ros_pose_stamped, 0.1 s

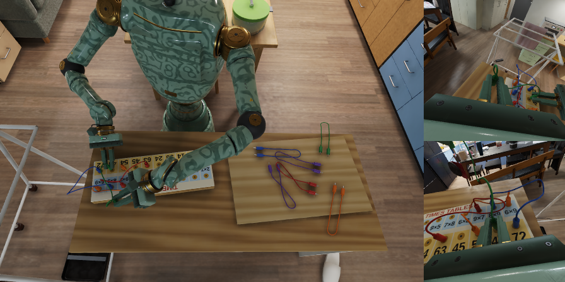R 556 -79 952, 78 41 -47, 46 -89 1, 13. L 677 71 1079, 54 -68 -50, -78 -62 0, 12. Base. Camera 763 375 1849, -45 -12 -89, -33 94 4
right_pose: {position: {x: 0.5561, y: -0.0787, z: 0.9522}, orientation: {x: -0.832, y: -0.206, z: -0.500, w: 0.120}}
right_gripper: {position: 0.0126}
left_pose: {position: {x: 0.6768, y: 0.0711, z: 1.0786}, orientation: {x: 0.778, y: -0.378, z: 0.452, w: 0.218}}
left_gripper: {position: 0.0123}
base: {forward: 0.0000, left: 0.0000, turn_left: 0.000}

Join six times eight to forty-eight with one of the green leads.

right_pose: {position: {x: 0.5560, y: -0.0787, z: 0.9465}, orientation: {x: -0.833, y: -0.206, z: -0.500, w: 0.120}}
right_gripper: {position: 0.0000}
left_pose: {position: {x: 0.6768, y: 0.0712, z: 1.0786}, orientation: {x: 0.778, y: -0.377, z: 0.452, w: 0.218}}
left_gripper: {position: 0.0002}
